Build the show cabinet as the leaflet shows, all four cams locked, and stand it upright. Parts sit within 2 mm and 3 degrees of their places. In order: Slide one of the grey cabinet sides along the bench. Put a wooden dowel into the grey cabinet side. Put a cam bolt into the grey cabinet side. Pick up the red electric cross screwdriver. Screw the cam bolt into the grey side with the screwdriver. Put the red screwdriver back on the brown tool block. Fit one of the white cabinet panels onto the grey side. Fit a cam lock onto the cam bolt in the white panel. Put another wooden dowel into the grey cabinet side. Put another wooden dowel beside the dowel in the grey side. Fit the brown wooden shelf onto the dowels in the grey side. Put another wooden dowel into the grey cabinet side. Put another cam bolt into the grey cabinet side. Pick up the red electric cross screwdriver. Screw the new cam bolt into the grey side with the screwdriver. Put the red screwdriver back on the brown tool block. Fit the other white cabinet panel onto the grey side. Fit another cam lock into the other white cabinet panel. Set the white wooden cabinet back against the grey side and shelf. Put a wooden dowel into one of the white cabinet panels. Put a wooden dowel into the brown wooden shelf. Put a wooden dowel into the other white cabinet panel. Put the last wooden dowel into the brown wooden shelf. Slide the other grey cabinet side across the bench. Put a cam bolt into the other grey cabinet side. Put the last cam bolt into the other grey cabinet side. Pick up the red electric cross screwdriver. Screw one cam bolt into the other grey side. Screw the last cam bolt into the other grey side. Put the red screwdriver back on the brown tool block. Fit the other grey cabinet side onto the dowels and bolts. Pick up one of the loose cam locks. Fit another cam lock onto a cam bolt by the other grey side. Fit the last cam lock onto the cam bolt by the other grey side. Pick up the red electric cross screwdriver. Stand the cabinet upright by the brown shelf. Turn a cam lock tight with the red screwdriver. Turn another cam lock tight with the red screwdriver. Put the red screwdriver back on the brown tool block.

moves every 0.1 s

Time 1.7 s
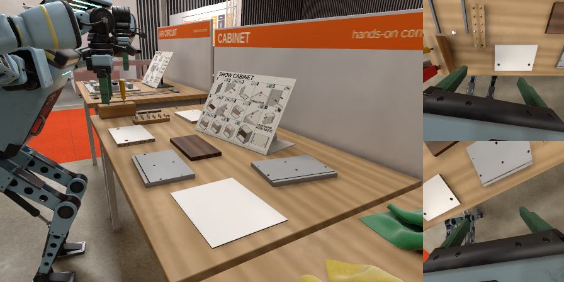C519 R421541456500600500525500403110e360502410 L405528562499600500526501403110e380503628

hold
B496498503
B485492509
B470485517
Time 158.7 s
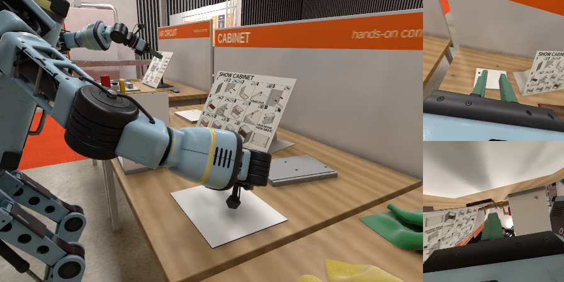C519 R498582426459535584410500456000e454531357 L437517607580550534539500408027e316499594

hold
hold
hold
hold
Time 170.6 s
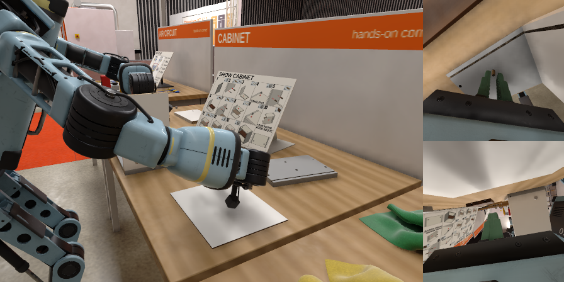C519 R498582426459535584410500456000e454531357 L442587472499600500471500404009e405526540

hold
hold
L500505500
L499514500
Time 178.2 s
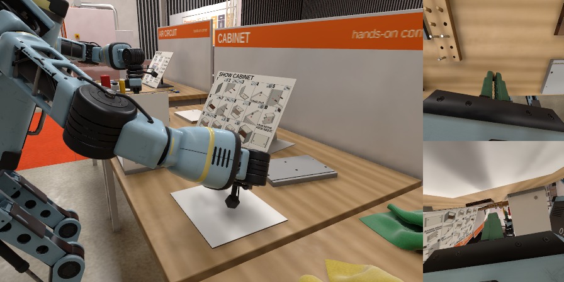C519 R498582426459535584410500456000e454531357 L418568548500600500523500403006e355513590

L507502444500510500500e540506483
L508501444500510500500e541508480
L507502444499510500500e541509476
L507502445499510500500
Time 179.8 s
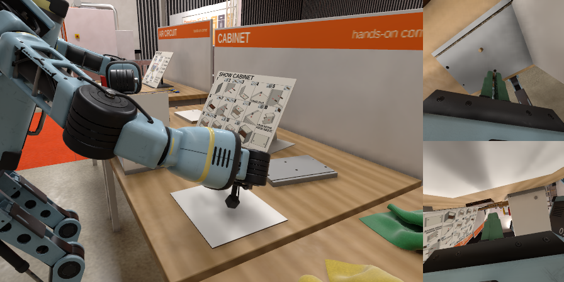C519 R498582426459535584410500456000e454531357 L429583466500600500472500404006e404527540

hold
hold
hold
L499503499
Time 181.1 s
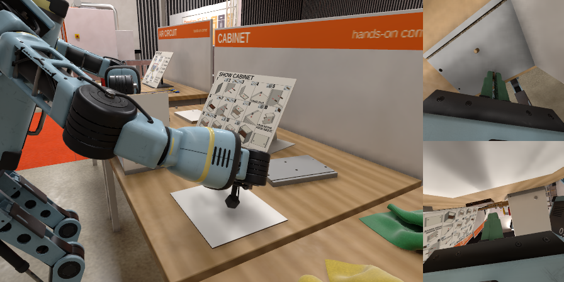C519 R498582426459535584410500456000e454531357 L429588465500600499471499404006e404530539

L500510499
L500510500
L500509500
hold
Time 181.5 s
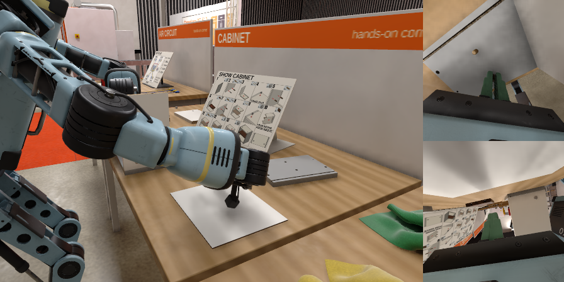C519 R498582426459535584410500456000e454531357 L429590465500600499471499404006e403531539

L500505500500500501500
hold
hold
L500502500
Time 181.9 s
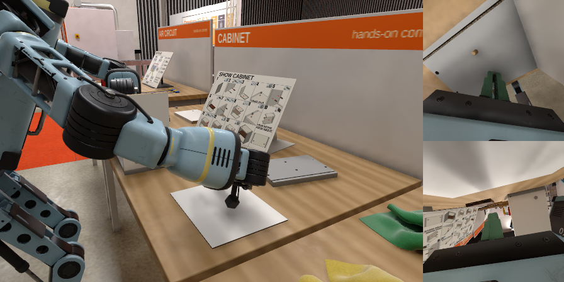C519 R498582426459535584410500456000e454531357 L429591465500600499471499404006e403531539

L499500500
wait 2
L500500500500500500514
L500500500500500500508
hold
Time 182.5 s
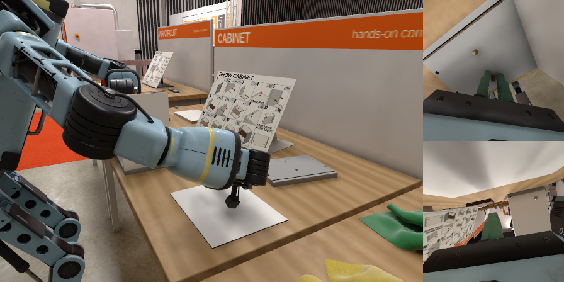C519 R498582426459535584410500456000e454531357 L429591465500600499471499404014e403531539

hold
L499496500
L497489501e502492503
L497488501
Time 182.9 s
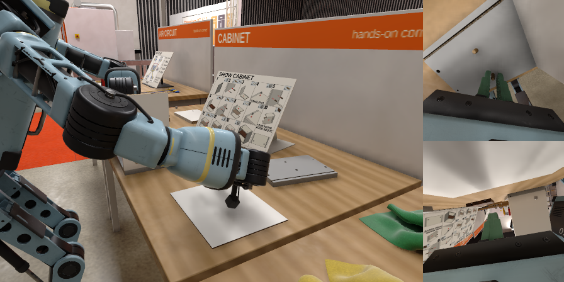C519 R498582426459535584410500456000e454531357 L428589465500600499471499404014e403530539

hold
L500499500
hold
hold
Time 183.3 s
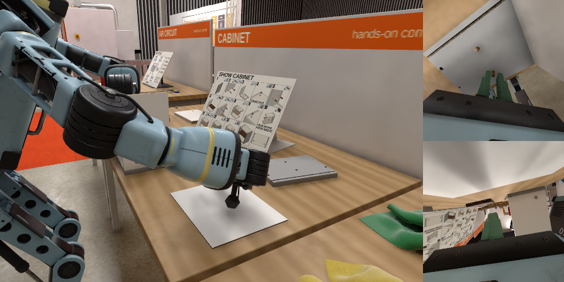C519 R498582426459535584410500456000e454531357 L428587465500600499471499404014e404529539

L500500500500500500486
hold
hold
hold
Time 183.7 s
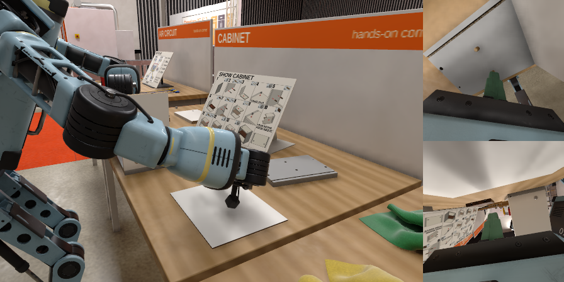C519 R498582426459535584410500456000e454531357 L428587465500600499471499404000e404529539

L500504500
L500512500
L500514500
hold
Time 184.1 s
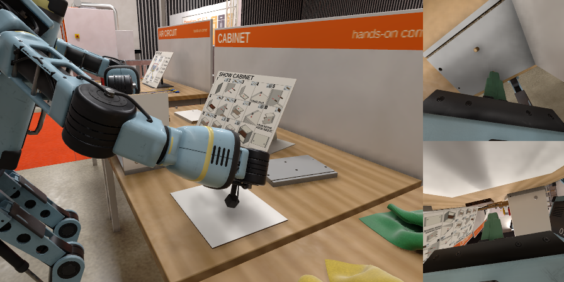C519 R497581426459535584410500456000e454531357 L428588465500600499471499404000e403529539

hold
hold
L500513500
R501497500 L499510500
R501491500 L499505500
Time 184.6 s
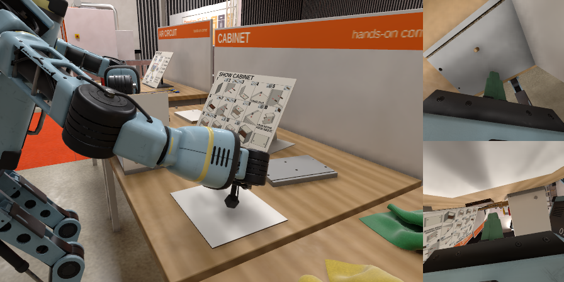C519 R497582426459535584410500456000e454531357 L428588465500600499471499404000e404529539

R501479500 L501495502500501500500
R500466500 L503481505500502500500
R500459500 L510474514500506500500
R499457500 L519480526500512500500
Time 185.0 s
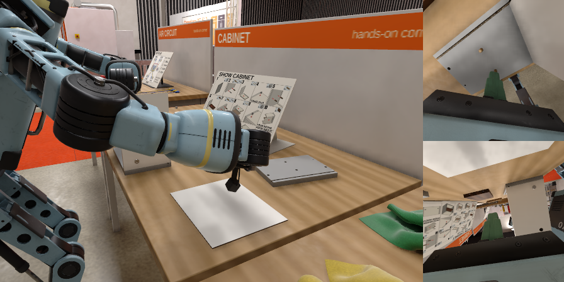C519 R498569426459536584410500456000e453525352 L430581468500600499467499406000e404526542

R500464500 L529489537500516500500
R500475500 L534494544500519500500
R500487500 L535497547500520500500e494483523
R500494500 L536497548500521500500
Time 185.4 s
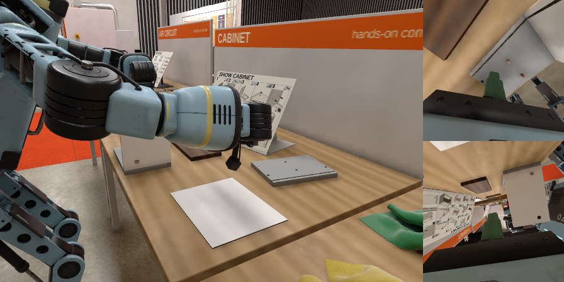C519 R498557426459535584410500456000e452520348 L441578483500600499446499416000e402519552

L536497548501521500500
L536498547501521500500
L535498546500521500500
L534498546500521500500
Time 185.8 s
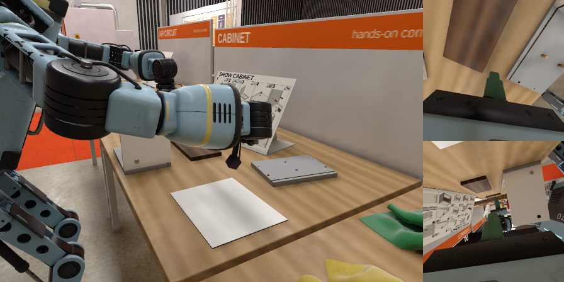C519 R498556426459535584410500456000e452520348 L459577507499600499421499439000e400515557

L529498539501517499500
L520499527501512499500
L511499514500507500500
L505500505500503500500
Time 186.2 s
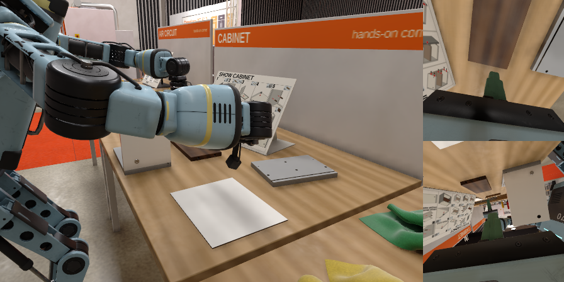C519 R498557426459535584410500456000e452520348 L468577519499600499411499455000e400513557

hold
hold
hold
B500499500
B500495500
